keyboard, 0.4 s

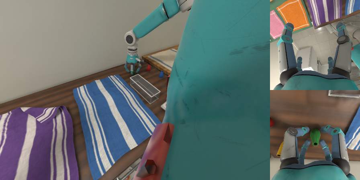R -15 363 549, 0 100 -1, -100 0 10, 45, tips 0 -29 123, 29 0 123, 0 29 123, -29 0 123. L -416 -82 -139, 0 100 0, 51 0 86, 126, tips 0 73 123, 73 0 123, 0 -73 123, -73 0 123. Base. Head -60 45. Camera 1228, 0 71 70, 100 0 0

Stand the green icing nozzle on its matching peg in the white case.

R> f7
